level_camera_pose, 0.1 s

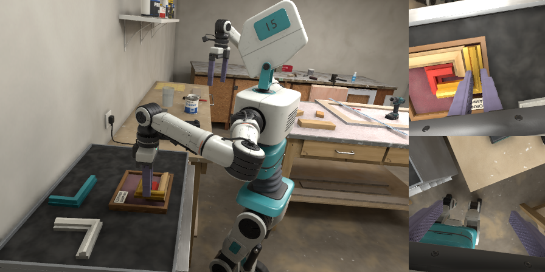R 90 280 1376, 0 100 0, 50 0 87, 128. L -133 522 744, 0 100 0, 0 0 -100, 15. Base. Camera 592, 4 39 92, 100 -10 0
R522570594500600500550500587128 L467631436500600500500500400015 B500500500

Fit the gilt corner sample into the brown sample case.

L467634436500600500500500400000
